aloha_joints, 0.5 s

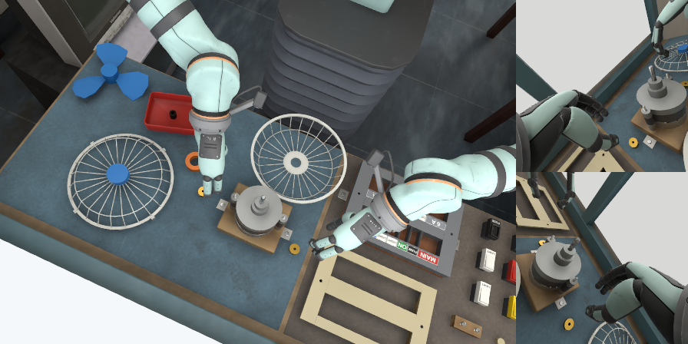R joints 88 51 -106 106 52 -50 99, 506 -115 141, 0 0 -100, 95 32 0, 29, tips 13 19 104, 20 61 105, 5 61 106. L joints 45 46 -50 99 60 -56 57, 527 108 142, 0 -28 -96, -94 33 -10, 32, tips 13 -17 104, 20 -62 105, 5 -62 105. Torso joints 300. Base. Camera 714 -15 756, -38 -5 -93, -38 92 11
[0.782, 0.803, -0.870, 1.731, 1.052, -0.970, 1.003, 0.40, 0.013, -0.017, 0.104, 0.020, -0.062, 0.105, 0.005, -0.062, 0.105, 1.531, 0.886, -1.846, 1.841, 0.900, -0.871, 1.727, 0.37, 0.013, 0.019, 0.104, 0.020, 0.061, 0.105, 0.005, 0.061, 0.106, 0.300, 0.000, 0.000, 0.000]

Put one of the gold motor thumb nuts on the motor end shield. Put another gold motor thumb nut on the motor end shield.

[0.921, 0.767, -1.000, 1.616, 1.198, -1.006, 0.656, 0.40, 0.013, -0.017, 0.104, 0.020, -0.062, 0.105, 0.005, -0.061, 0.105, 1.334, 0.856, -1.873, 1.658, 0.631, -0.592, 1.558, 0.40, 0.012, 0.017, 0.105, 0.020, 0.062, 0.105, 0.005, 0.062, 0.106, 0.298, 0.000, 0.000, 0.000]
